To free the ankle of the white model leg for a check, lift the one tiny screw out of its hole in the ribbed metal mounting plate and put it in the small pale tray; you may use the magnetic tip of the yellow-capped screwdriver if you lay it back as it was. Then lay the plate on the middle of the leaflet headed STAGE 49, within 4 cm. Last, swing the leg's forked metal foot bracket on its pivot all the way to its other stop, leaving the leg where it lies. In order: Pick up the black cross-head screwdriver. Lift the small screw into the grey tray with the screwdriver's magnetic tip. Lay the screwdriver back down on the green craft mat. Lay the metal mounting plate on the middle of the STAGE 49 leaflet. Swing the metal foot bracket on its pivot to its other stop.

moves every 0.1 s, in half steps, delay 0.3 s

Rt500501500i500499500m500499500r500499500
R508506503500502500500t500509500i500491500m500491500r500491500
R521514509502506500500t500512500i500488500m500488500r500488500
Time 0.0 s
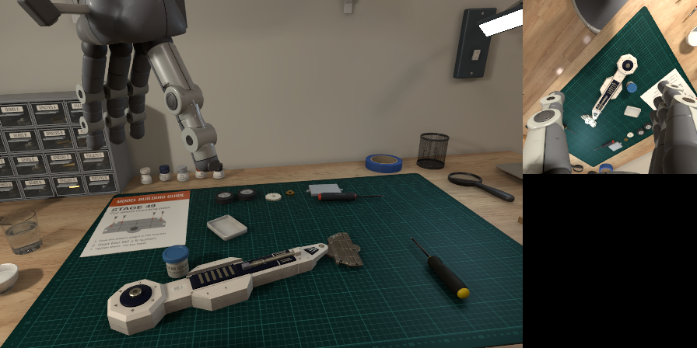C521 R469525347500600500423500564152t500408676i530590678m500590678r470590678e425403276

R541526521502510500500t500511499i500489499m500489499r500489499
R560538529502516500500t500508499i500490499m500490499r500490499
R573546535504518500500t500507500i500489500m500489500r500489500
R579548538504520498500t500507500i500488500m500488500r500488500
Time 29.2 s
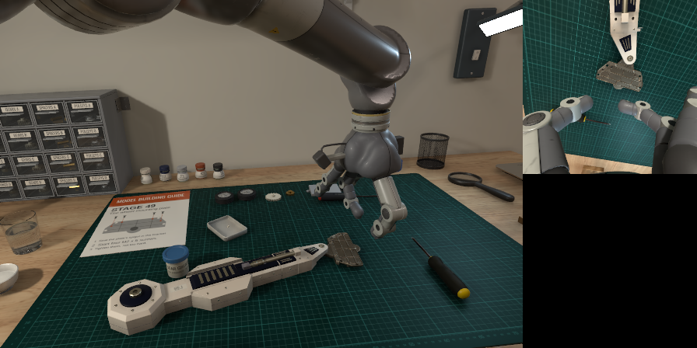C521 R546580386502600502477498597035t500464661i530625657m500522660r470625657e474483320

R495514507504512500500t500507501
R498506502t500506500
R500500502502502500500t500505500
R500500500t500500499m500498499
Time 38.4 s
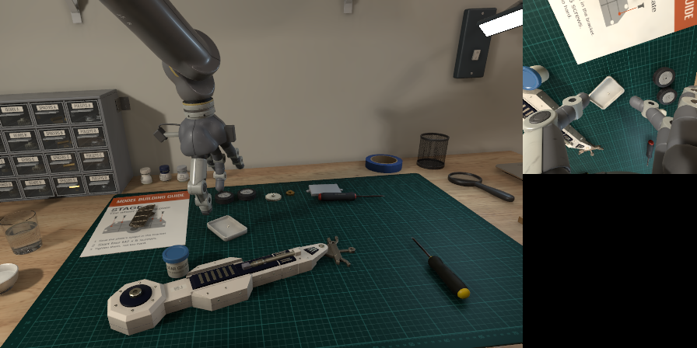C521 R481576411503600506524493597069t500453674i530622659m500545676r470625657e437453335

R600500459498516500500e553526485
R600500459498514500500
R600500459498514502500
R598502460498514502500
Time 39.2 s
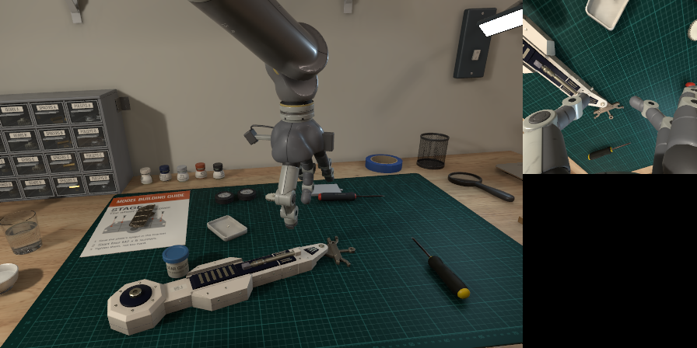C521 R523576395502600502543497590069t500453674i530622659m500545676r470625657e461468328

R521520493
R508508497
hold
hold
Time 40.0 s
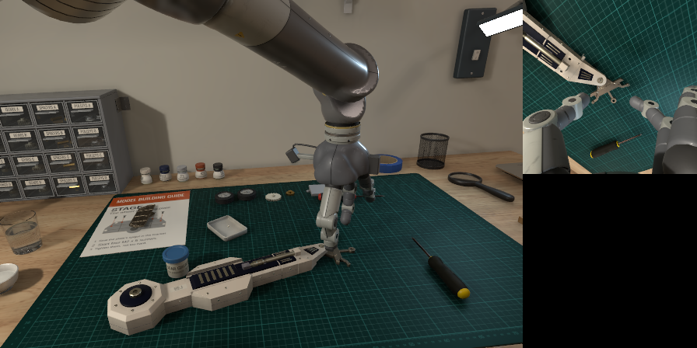C521 R536584390502600501550498587069t500453674i530622659m500545676r470625657e467480326

R500502498
R500512500
R500522500
R500530500
R500530500
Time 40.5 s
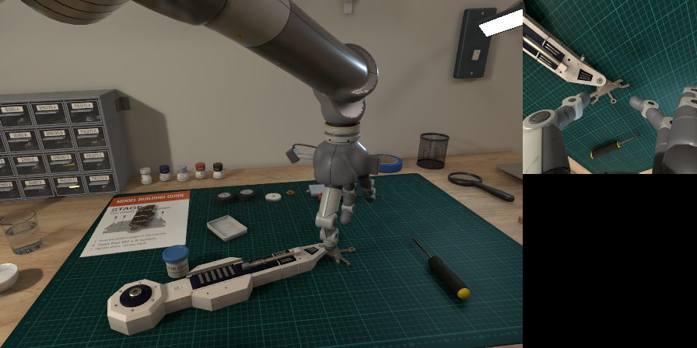C521 R536584390502600501550498587069t500453674i530622659m500545676r470625657e468481326

R500524500
R500518500500498500500
R498510502502492500500
R499502504502486498500
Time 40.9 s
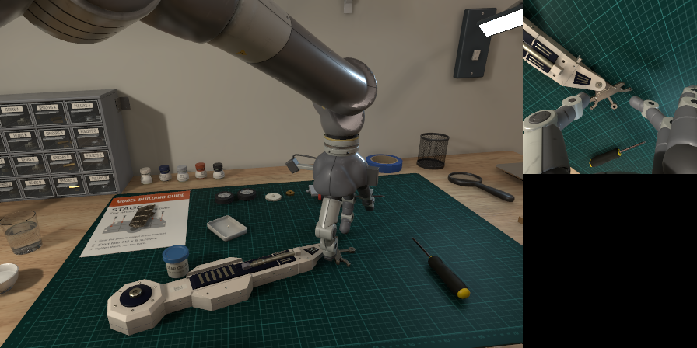C521 R536591390501600501550498587069t500453674i530622659m500545676r470625657e468485326

R499502504500480498500
R499502506500474500500
R499502508500470500500
R499502508500466500500t500501499
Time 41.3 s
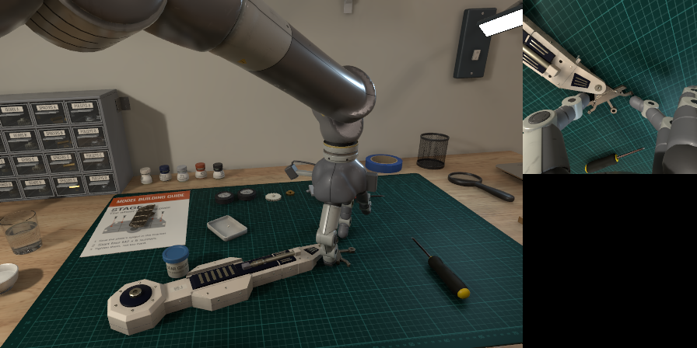C521 R536592391502600501541498591070t500452674i530622660m500545676r470625657e468486326

R497502508500466500500
R497500508502466500500
R497500508502466500500t500502500
R495500509500466500500
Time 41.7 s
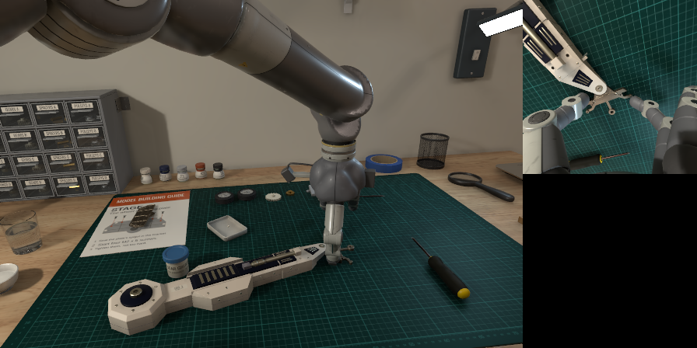C521 R535592392501600501521498598070t500452674i530622660m500545676r470625657e469488326

R495502507500466500500
R495500507500466500500
R495500507500468500500
R493502507500470500500
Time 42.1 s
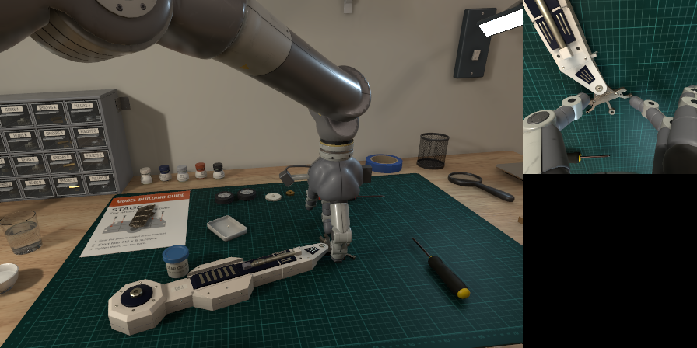C521 R534592394501600502491498600069t500453673i530622659m500545676r470625657e469489326

R495500505500476500500
R496500502500484500500
hold
R500500502502496500500
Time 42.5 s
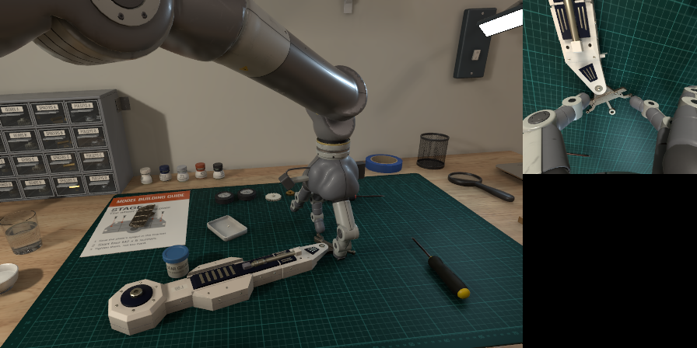C521 R532592395500600502471498596069t500453673i530622660m500545676r470625657e469489326

hold
R500500500500500500500
Rt500500501
hold
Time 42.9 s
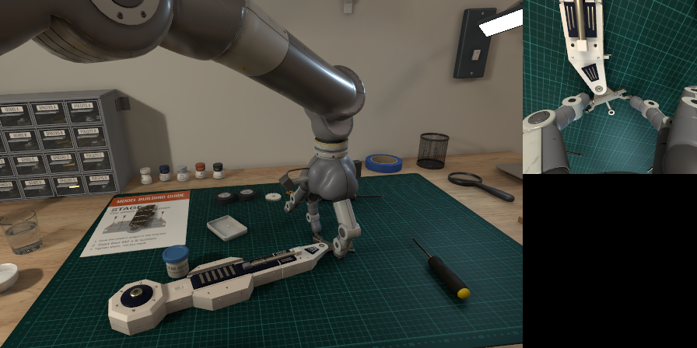C521 R532592396500600503465498594069t500453673i530622660m500545676r470625657e469489326

hold
R502492500500504500500m500499500
R504478498500508500500
R502452498500508500500
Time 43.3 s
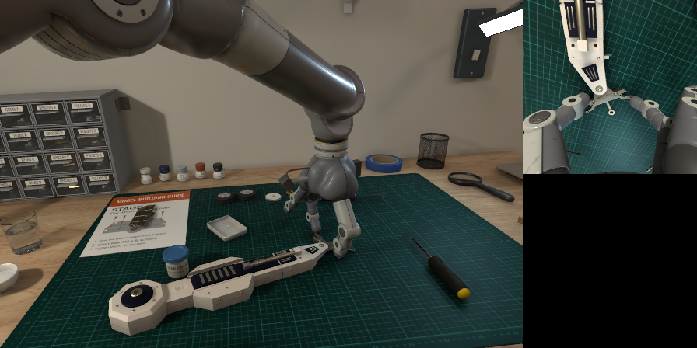C521 R532592395500600502466498594069t500453674i530622660m500545676r470625657e469489326

R500430498t500500499
R500414500
R500410500
R500412500
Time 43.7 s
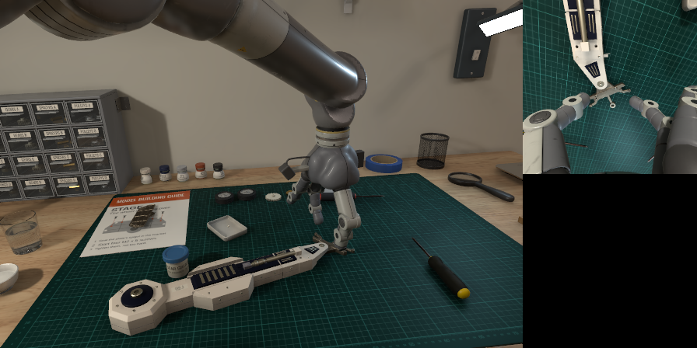C521 R533582395501600503470498595068t500453674i530622660m500545676r470625657e468481325

R500422498
R500440500
R500458500
R498478500
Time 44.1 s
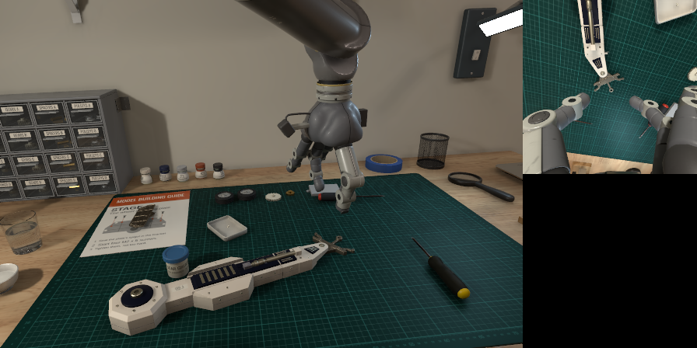C521 R533563395501600503470498595068t500453673i530622660m500545676r470625657e467470324

R500490500
hold
hold
hold
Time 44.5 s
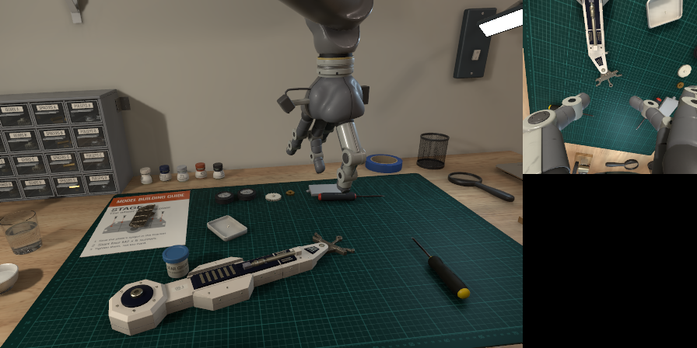C521 R533557395500600502470498595068t500453673i530622660m500545676r470625657e466467323

hold
hold
hold
hold
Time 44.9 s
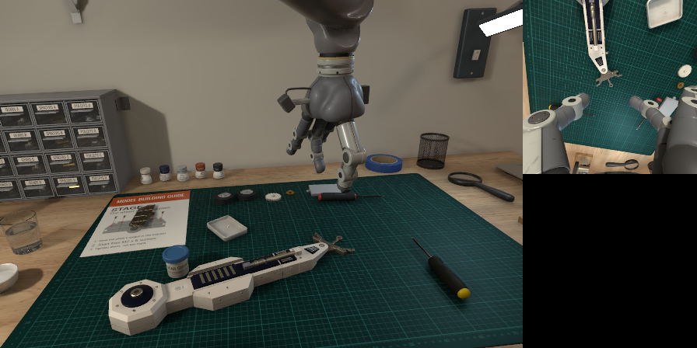C521 R533557395500600502470498595068t500453673i530622660m500545676r470625657e466468323

hold
hold
hold
hold
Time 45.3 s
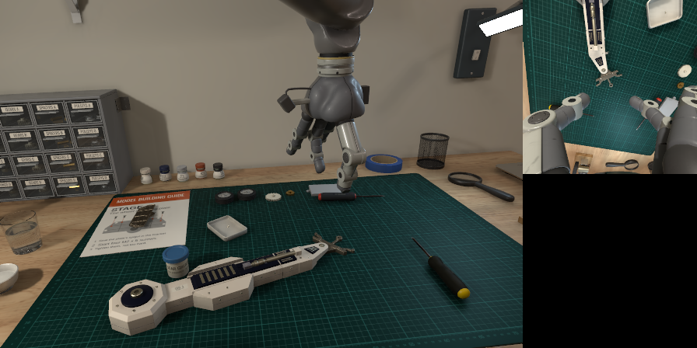C521 R533557395500600502470498595068t500453673i530622660m500545676r470625657e466468323

hold
hold
hold
hold
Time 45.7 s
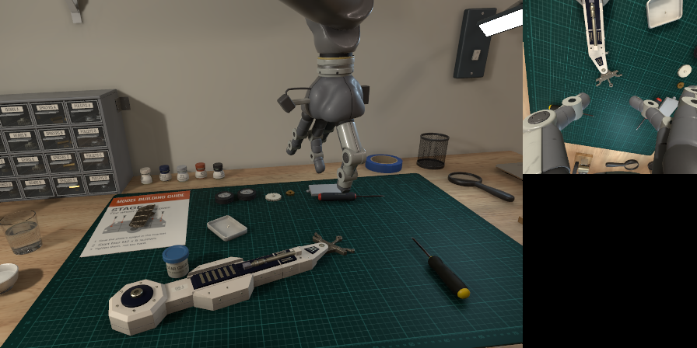C521 R533557395500600502470498595068t500453673i530622660m500545676r470625657e466468323

done
